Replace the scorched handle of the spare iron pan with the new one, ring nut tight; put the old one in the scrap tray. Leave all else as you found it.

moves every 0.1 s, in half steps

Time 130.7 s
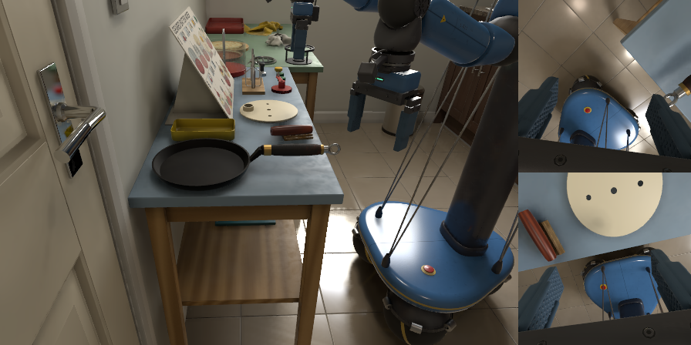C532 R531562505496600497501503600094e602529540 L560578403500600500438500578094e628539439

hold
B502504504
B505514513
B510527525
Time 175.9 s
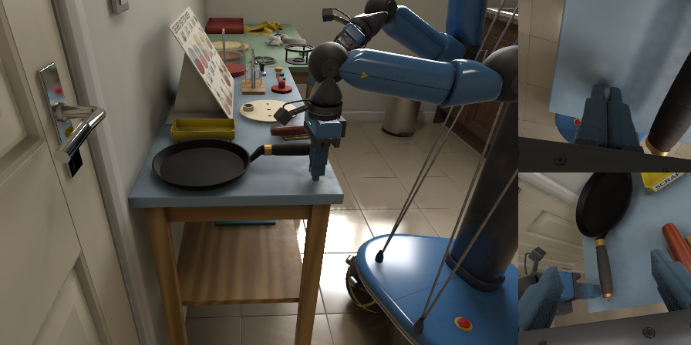C532 R537564459431557456496558582094e647559510 L536604415500600500485500599008e615547407

hold
L500500500
hold
hold
hold
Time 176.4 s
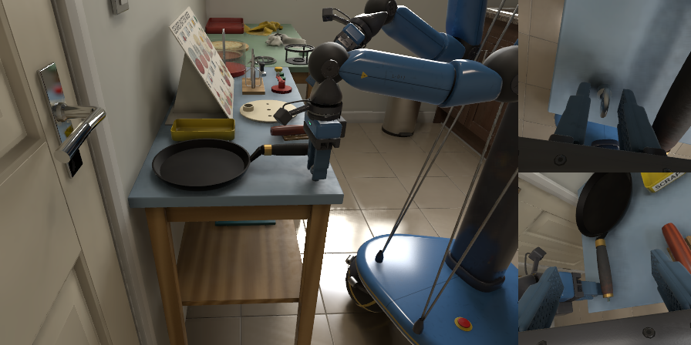C532 R536564459431557456496558582094e647559510 L536604415500600500485500599032e615547407

L500486500500500503500
L500472500499500506510
L503462500499500511500
L504458499498500520500
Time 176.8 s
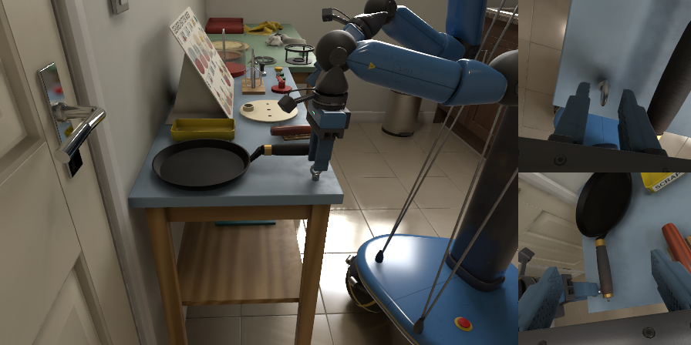C532 R536564459431557456496558582094e647559510 L536598415493600500485499599040e618549407

L508460501497500528500
L511468504497500534500
L515480511497502537500
L517492520497504537500
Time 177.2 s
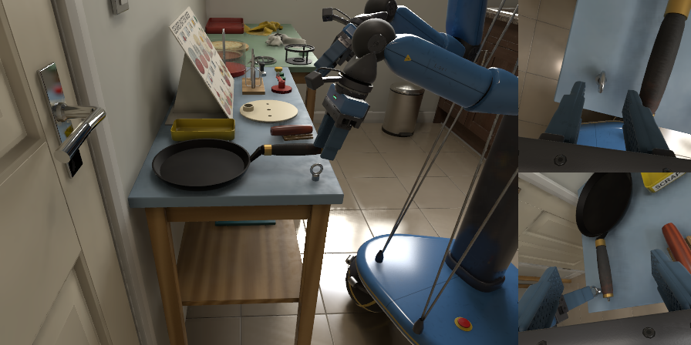C532 R537564459431557456496558582094e647559510 L539592417468595498486498599042e632556407

L519498526497504537500
L517500527495504535500
L519500529495504535500
L520498527495504538500
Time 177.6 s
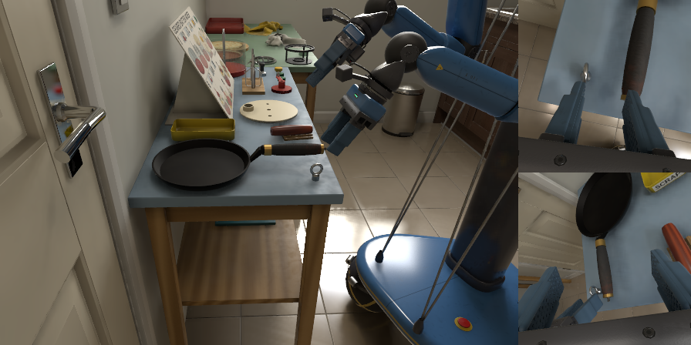C532 R536564459431557456496558582094e647559510 L542592422446584496489498599042e649561406

L522498529495504538500
L522498529495504535500
L519498526497504534500
L516498523497502531500
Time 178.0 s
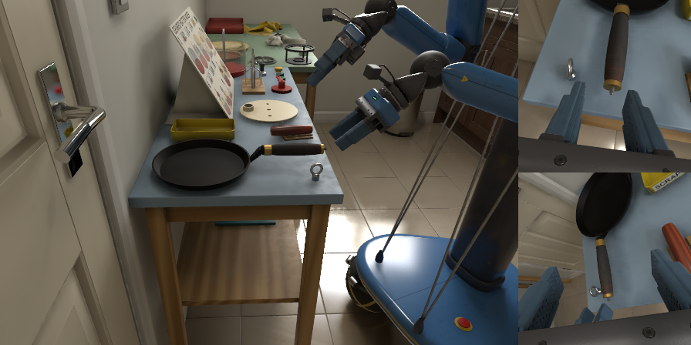C532 R537564459431557456496558582094e647559510 L547591429424564495493499600042e665562403

L513498518498502523500
L507500512499502514500
L504500505
hold
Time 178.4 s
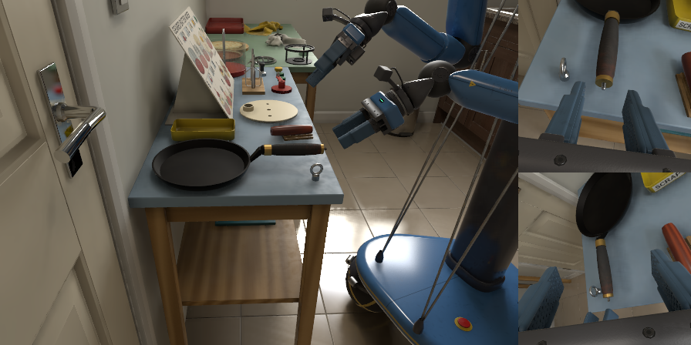C532 R537564459431557456496558582094e647559510 L549591431418557495494500600042e669562401

hold
L500500500
hold
hold
hold
L499500498
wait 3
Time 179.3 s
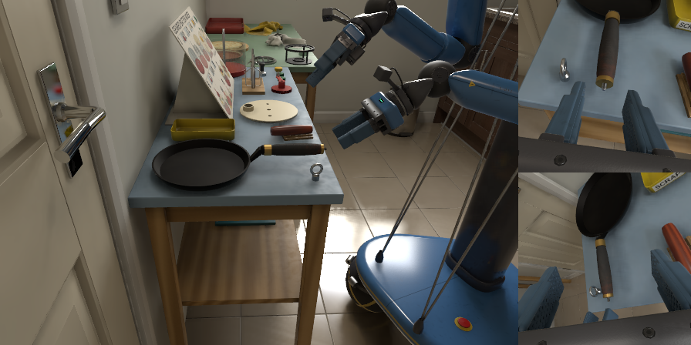C532 R536564459431557456496558582094e647559510 L549591431418557495494500600042e669562401

L492506499
L482514500
L472520497
L466522497498500501500
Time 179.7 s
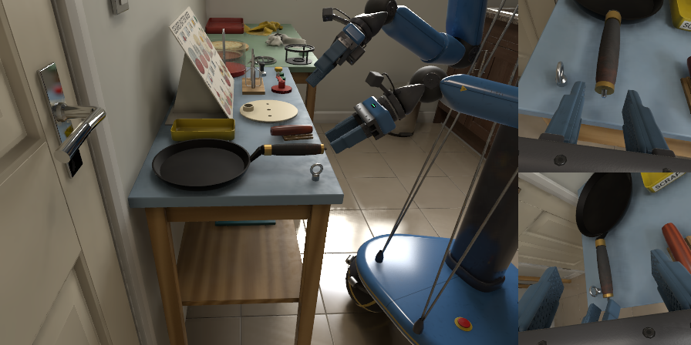C532 R537564459431557456496558582094e647559510 L544595430418557495494500600042e666562402

L470520499
L479514499
L489508499
hold
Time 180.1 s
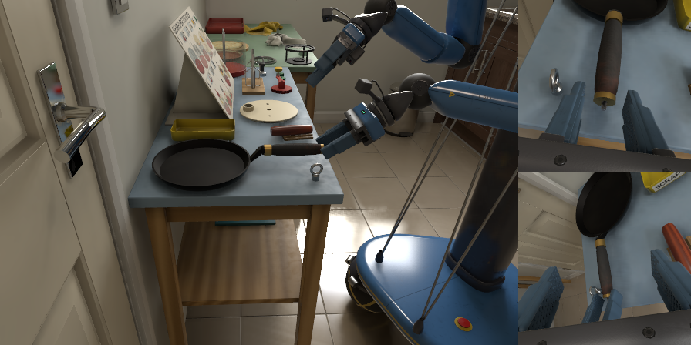C532 R536564459431557456496558582094e647559510 L540598430418557495494500600042e662562404

hold
L502500499500500500460
L500500500500500500460
L500500500500500500460
L500500500500500500461
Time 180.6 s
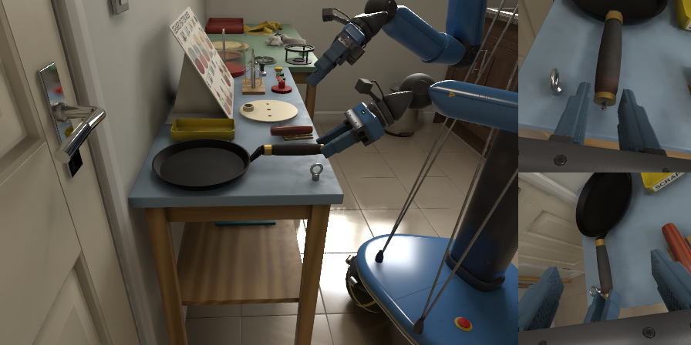C532 R536564459431557456496558582094e647559510 L540598430418557495494500600025e662562404

hold
hold
L503498500
L513498500
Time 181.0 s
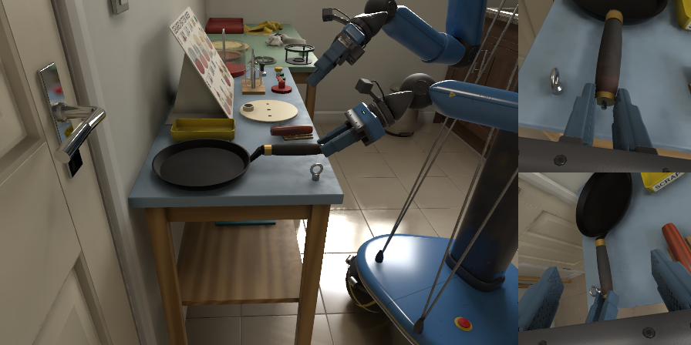C532 R536564459431557456496558582094e647559510 L540597430418557495494500600022e662562404

L524500501
L530496498503498500500
L532494492507494502500
L527486480514486504500
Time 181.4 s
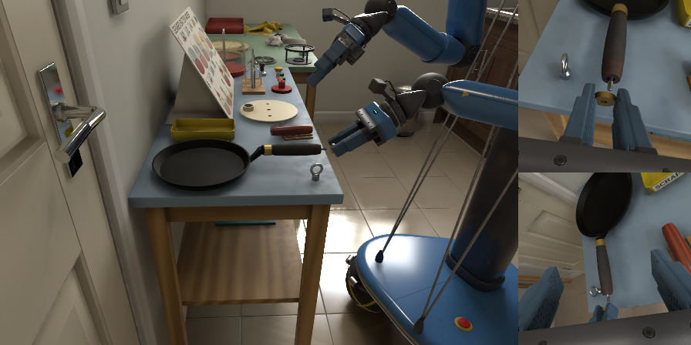C532 R537564459431557456496558582094e647559510 L547597429418556494490496599022e668562401

R500500500500500500460 L523482468519480507500
R499504496503500500460 L521480459522476508500
R497510487508500504460 L521480454525476508500
R495520475515502506500 L525484445528478508500
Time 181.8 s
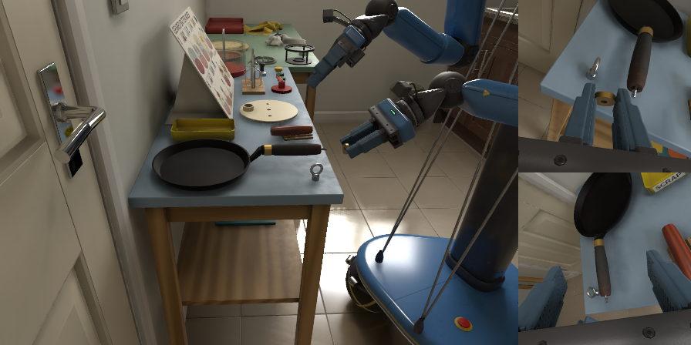C532 R536566457430558459495554584079e646559511 L552592420416553490474477594022e675562399

R493528464521502506464 L528490440530480508500
R491534455525502508500 L531494435532482507500
R492536450529502510500 L532498432532486507500
R490538448532502510500 L533500431532486507500
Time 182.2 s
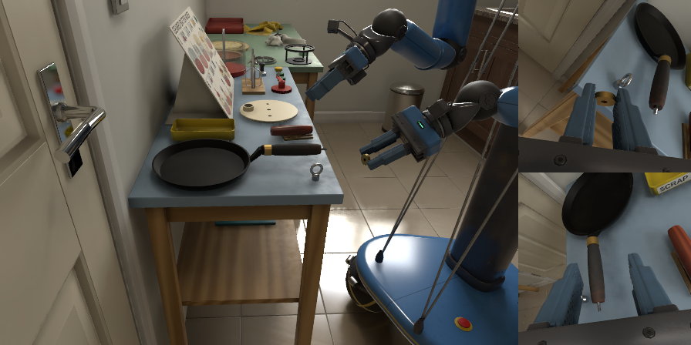C532 R534574447425560472494535593050e638561513 L559591405414551492465454581022e687560399

R490538448532502510500 L533500431532486507500
R490538448532502510500 L531498435530486508500
R490536451530502508500 L527498441528488508500
R490532454528502508500 L519498458519490505500
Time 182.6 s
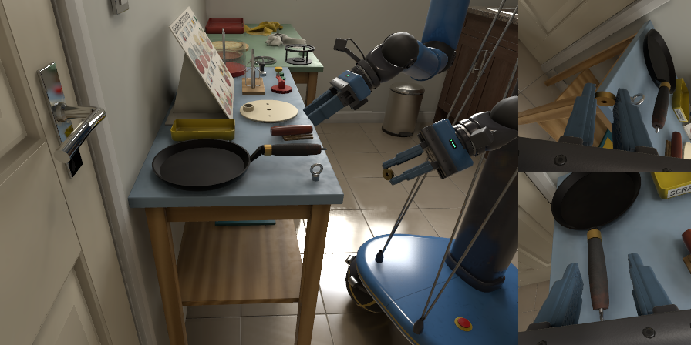C532 R532582435420559488494512599050e628562506 L565591392412547495461435565022e695557406

R492528460522500508500 L512498474513494503500
R497520471517500504500 L505498488
R499512483510500502500
R499504493504500502500
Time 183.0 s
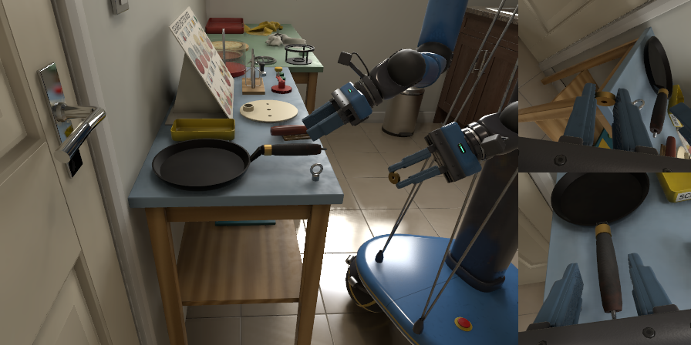C532 R531586430418557495494501600050e623562499 L567591389412547495461432562022e696557409

hold
hold
R493512501 L500500500
R486526499
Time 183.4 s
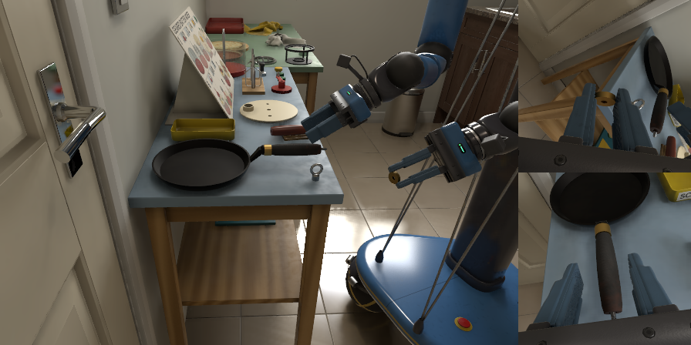C532 R530588430418557495494500600050e623562499 L567591389412547495461432562022e696557409

R475538498
R467544498
R470536499
R477522498
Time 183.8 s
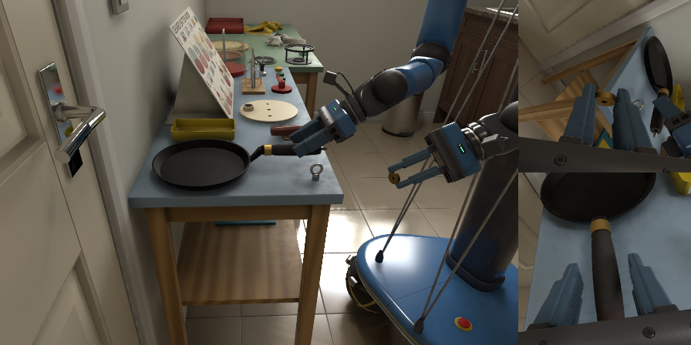C532 R524596429418557495494500600050e620562496 L567591389412547495460433562022e696557409

R486510499
hold
hold
R501498502502500499460
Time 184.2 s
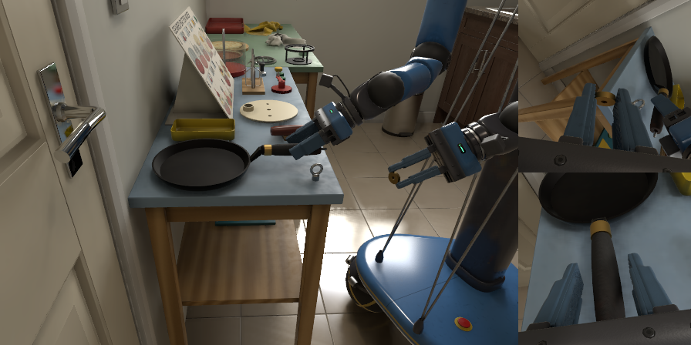C532 R522597429418557495494500600050e620562495 L567591389412547495460432562022e696557409

R501498502502500499460
R500498500500500500460
R500500500500500500460
R500500500500500500469
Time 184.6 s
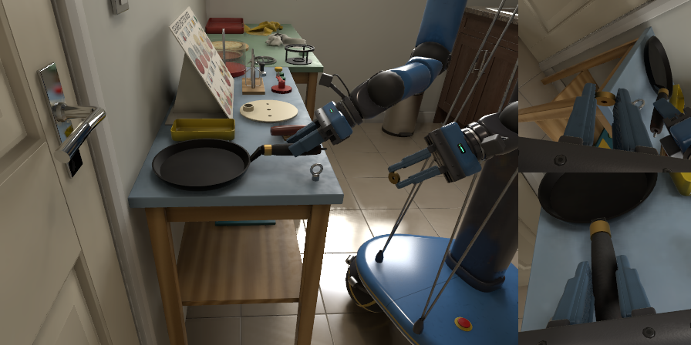C532 R522597429418558495494500600027e620562495 L567591389412547495460432562022e696557409

hold
R503500500
R513500500
R527500501
R547500503
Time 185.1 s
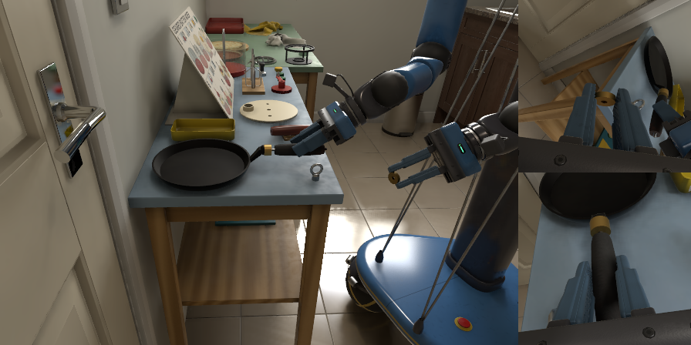C532 R525597429418558495494500600027e621562497 L566591389412547495460433562022e696557409

R564500504
R572500505
R573500504
R573500504
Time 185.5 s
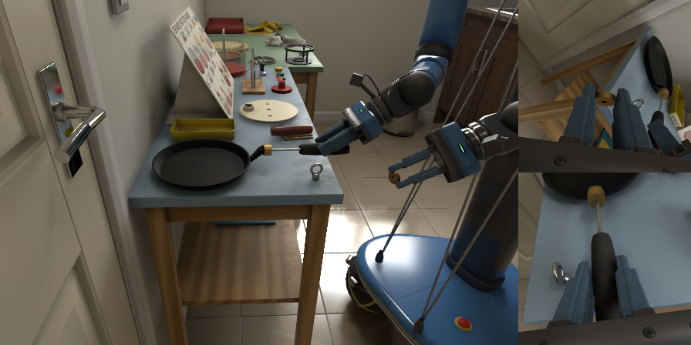C532 R541597430418558495494500600027e626562504 L567591389412547495461432562022e696557409

R572500505
R570498506
R567494512
R539470535
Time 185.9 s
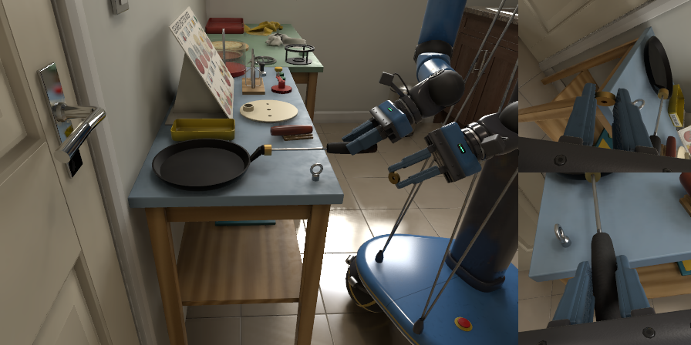C532 R555596432418558495494500600027e628562512 L567591389412547495460432562022e696557409

R506450557
R469452565
R439464561
R418482548500504503500
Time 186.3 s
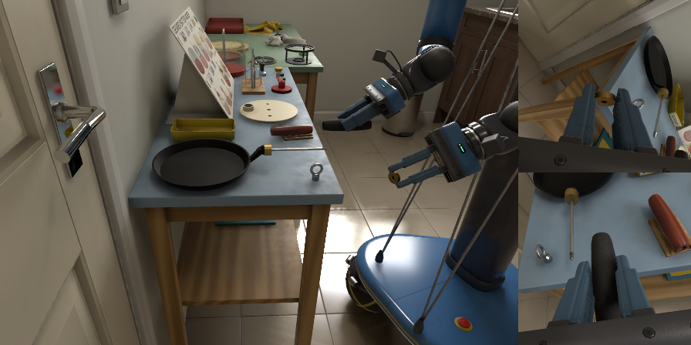C532 R551587445419558495494500600027e633560520 L567591389412547495461433562022e696557409

R406498534
R399504529501502502500
R399504529500502500500
R399504529500504500500
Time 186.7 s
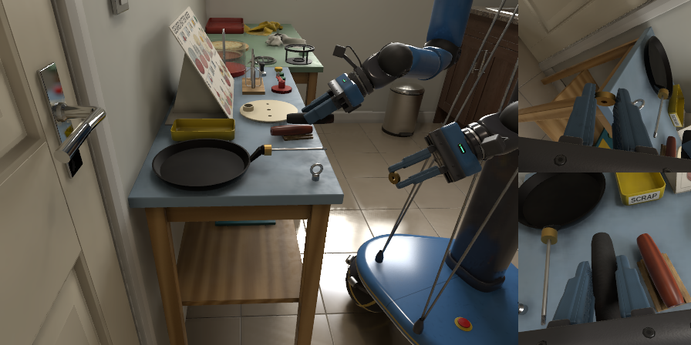C532 R530587452419558497496500600027e634561511 L567591389412547495460432562022e696557409

R399504529
R399504529501502502500
R399504529501504502500
R399504529
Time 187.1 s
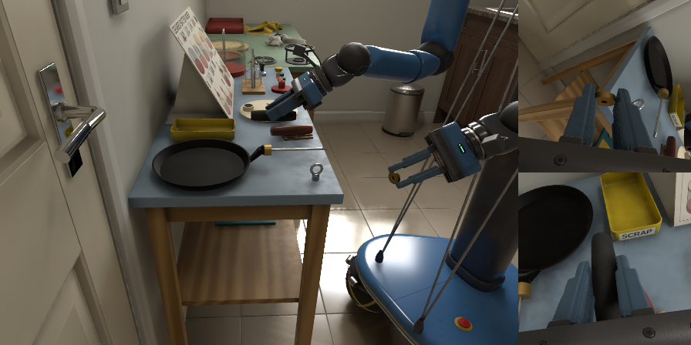C532 R508588459418558499499500600027e623562501 L567591389412547495460433562022e696557409

R399504529500502500500
R398504531
R401502531500504500500
R408502527
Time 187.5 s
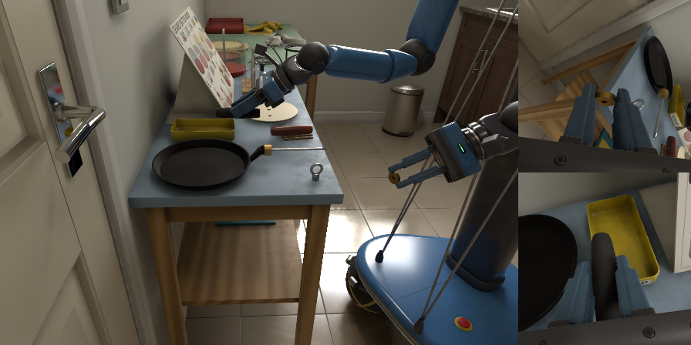C532 R486589466418558501501500600027e608560495 L567591389412547495460433562022e696557409

R418502524500502500500
R439502517
R464500509
R484498503
